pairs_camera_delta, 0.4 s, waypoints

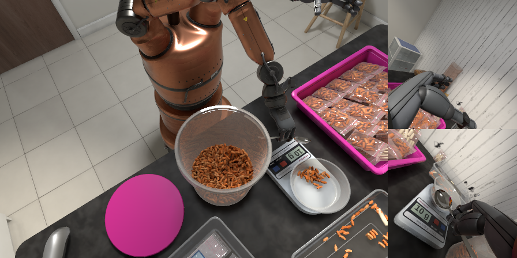R 291 22 818, 10 63 77, 35 70 -63, 0, tips 17 52 97, 19 58 106, 6 27 80, -10 40 99. L 352 -296 612, 16 87 -47, -98 18 0, 81, tips 13 10 103, 18 -89 104, 3 -89 105, -11 -90 102. Camera 866, -9 -49 -87

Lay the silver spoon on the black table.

R: position x=-13 y=-50 z=+60 rotation rx=+22.9 ry=+11.3 rz=+0.4 thumb thumb_x=+0 thumb_y=+6 thumb_z=-4 index index_x=+0 index_y=-6 index_z=-1 middle middle_x=-1 middle_y=+2 middle_z=+2 ring ring_x=+0 ring_y=-3 ring_z=-2 | L: position x=+0 y=+0 z=+0
